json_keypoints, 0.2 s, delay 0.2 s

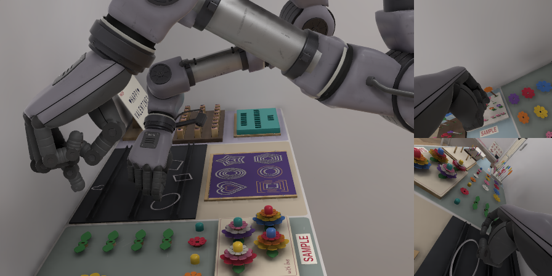R 312 -259 29, 9 -2 -100, 35 94 2, 0, tips 15 36 108, 22 57 109, 5 43 74, -11 40 66, -27 38 59. L 394 282 283, 0 0 -100, -100 0 0, 0, tips 21 -44 80, 20 -47 125, 5 -44 74, -11 -40 66, -27 -37 59. Base. Camera 315 870 500, -9 -95 -30, -99 12 -7
{"right": {"points": [301.2, -257.2, 148.1, 309.0, -268.7, 28.5, 315.9, -250.0, 28.8], "thumb": [15.3, 36.0, 108.3], "index": [21.7, 56.6, 109.2], "middle": [5.0, 43.2, 74.2], "ring": [-11.3, 40.0, 65.6], "little": [-27.0, 37.6, 58.8]}, "left": {"points": [393.9, 281.6, 402.9, 383.9, 281.6, 282.9, 403.9, 281.7, 282.9], "thumb": [20.6, -44.0, 80.2], "index": [20.4, -47.0, 124.5], "middle": [5.0, -43.8, 74.3], "ring": [-11.3, -39.9, 66.4], "little": [-27.0, -37.4, 59.2]}, "base": [0.0, 0.0, 0.000]}

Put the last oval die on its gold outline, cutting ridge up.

{"right": {"points": [301.7, -256.1, 141.8, 309.4, -267.7, 22.2, 316.3, -248.9, 22.5], "thumb": [15.5, 36.4, 108.0], "index": [22.1, 57.0, 109.3], "middle": [5.0, 43.3, 74.6], "ring": [-11.5, 40.0, 65.9], "little": [-27.2, 37.6, 59.3]}, "left": {"points": [393.8, 281.5, 402.8, 383.7, 281.4, 282.8, 403.7, 281.4, 282.8], "thumb": [20.5, -44.1, 80.3], "index": [20.3, -47.5, 124.3], "middle": [5.0, -43.8, 74.2], "ring": [-11.2, -39.9, 66.3], "little": [-26.9, -37.4, 59.1]}, "base": [0.0, -0.1, 0.000]}
